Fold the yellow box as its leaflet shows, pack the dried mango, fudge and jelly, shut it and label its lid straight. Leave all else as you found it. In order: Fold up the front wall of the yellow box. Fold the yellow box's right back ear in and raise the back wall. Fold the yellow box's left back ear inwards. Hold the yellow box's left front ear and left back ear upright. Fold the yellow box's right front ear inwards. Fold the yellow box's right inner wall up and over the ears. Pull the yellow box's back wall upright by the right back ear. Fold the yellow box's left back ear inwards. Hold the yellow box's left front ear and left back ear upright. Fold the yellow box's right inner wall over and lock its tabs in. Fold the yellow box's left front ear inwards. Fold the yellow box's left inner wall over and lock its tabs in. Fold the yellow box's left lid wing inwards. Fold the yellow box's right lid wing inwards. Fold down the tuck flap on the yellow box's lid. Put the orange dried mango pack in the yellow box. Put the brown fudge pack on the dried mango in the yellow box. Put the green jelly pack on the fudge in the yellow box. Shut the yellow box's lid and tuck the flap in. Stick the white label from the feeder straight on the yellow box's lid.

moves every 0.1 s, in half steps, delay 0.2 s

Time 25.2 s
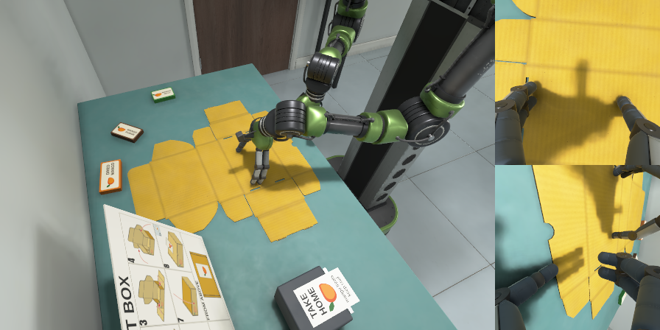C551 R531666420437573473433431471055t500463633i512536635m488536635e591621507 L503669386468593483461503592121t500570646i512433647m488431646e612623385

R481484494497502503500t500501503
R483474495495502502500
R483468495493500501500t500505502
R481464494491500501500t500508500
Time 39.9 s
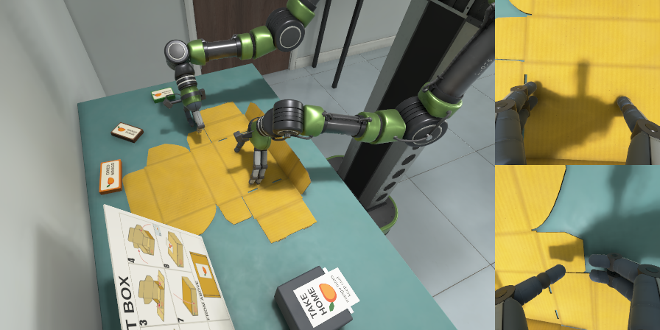C551 R461669423508598483458519589030t500476630i512523630m488523630e531608472 L502669386469593483460503592121t500570645i512433647m488432647e612623385

R499522482
R504510480
R510504478 Lt500500499
R510504482 Lt500499500
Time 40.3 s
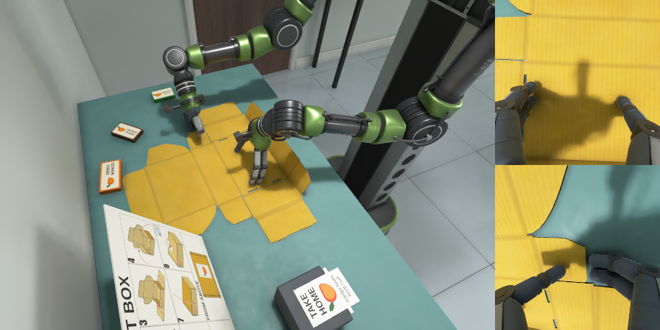C551 R460673421508598483457519588030t500476630i512523630m488523630e528606471 L502669386469593483461503592121t500570645i512433647m488431646e612623385

R508504486i500500501m500500501
R507494490i500498501m500498501
R506480492
R507468490i500496501m500496501 Lm500500501
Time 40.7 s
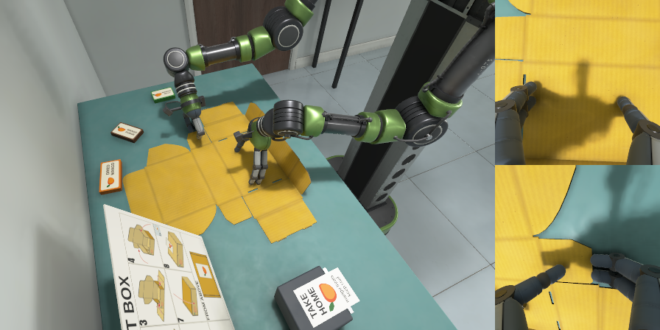C551 R460673419508598483457519588033t500476630i512526630m488525630e529606470 L502669386468593483461503592121t500569645i512433647m488430646e612623385

R507458490 Lm500501501
R509454484i500494499m500494499 Lt500500501
R512454481i500493498m500493498 Lm500503502
R516456474i500493497m500493497
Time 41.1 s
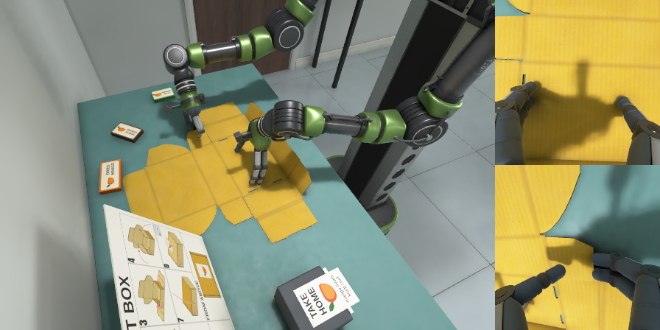C551 R461668418508598483457519588034t500476630i512527633m488527633e530607470 L502669386469594484460503592121t500569645i512433647m488429646e612623385

R516460472i500493497m500493497 Lm500504502
R504480495490500493500i500493497m500493497
R488504528479500489500 Lm500505501
R479534548470500483500
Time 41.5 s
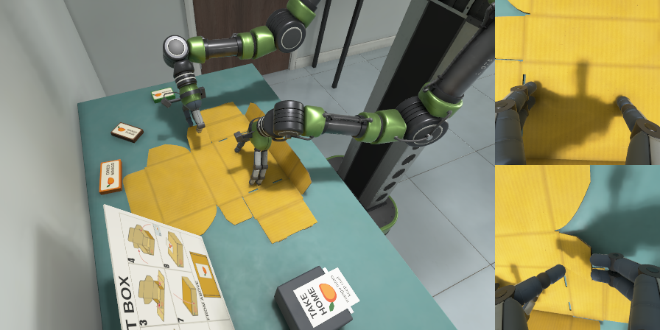C551 R462660415508598482457520588029t500476630i512522630m488522630e531608469 L502669386469593484460503592121t500569646i512433647m488430646e612623385

R478552547466500483500i500501501m500501501 Lm500505501
R487556529473500486500i500503501m500504501
R495550511i500504501 Lm500505502
R500534500m500503501 Lm500506502
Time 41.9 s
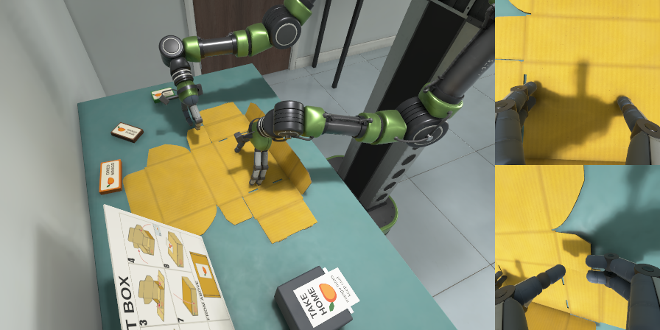C551 R460667422517592466459538583027t500476630i512520630m488520630e525604474 L502669386469594484460503592122t500570645i512433647m488430646e612623385

Lm500506503
Lm500507503
Lt500498500
Ri500501501
